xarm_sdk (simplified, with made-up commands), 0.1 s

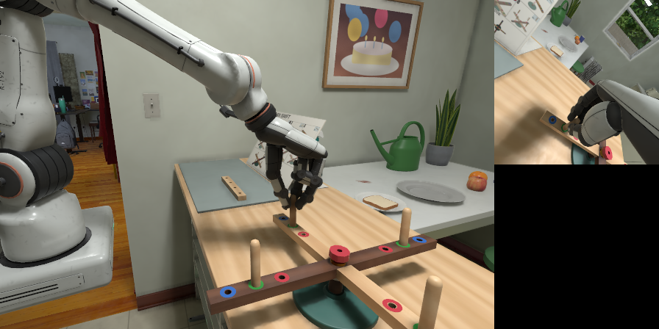R 572 -230 129, 1 -10 -100, 100 -8 2, 2, tips 22 52 176, 34 75 178, 8 76 177, -15 61 80, -31 59 72. Base. Camera 247 -666 367, 42 86 -28, 90 -43 1
arm.set_servo_cartesian([572.3, -230.4, 128.9, 178.8, 5.4, 85.1])
arm.set_gripper_position(13)
arm.move_thumb(21.9, 52.2, 175.7)
arm.move_index(34.0, 74.8, 178.0)
arm.move_middle(8.3, 76.5, 176.7)
arm.move_ring(-14.6, 61.0, 79.6)
arm.move_little(-31.2, 59.3, 72.1)
base.move(0.0, 0.0, 0.0)

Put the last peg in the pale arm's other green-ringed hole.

arm.set_servo_cartesian([571.5, -234.6, 134.5, 179.1, 2.4, 85.1])
arm.set_gripper_position(0)
arm.move_thumb(23.4, 65.9, 171.4)
arm.move_index(32.6, 68.8, 176.0)
arm.move_middle(8.0, 69.5, 173.8)
arm.move_ring(-14.9, 61.5, 79.4)
arm.move_little(-30.2, 58.6, 72.8)
